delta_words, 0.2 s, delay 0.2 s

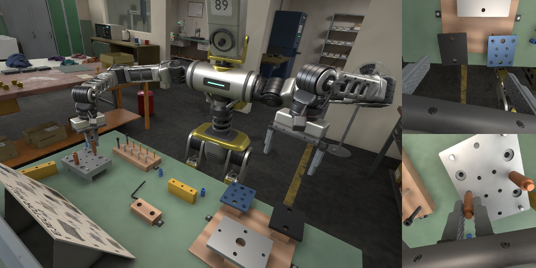R -400 480 734, 0 100 0, -64 0 -77, 15. L 256 298 454, 0 100 0, -72 0 69, 110. Base. Camera 590, 4 47 88, 100 -9 0

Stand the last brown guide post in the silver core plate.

R right 1 down 9 near 1 close 15 B500500500
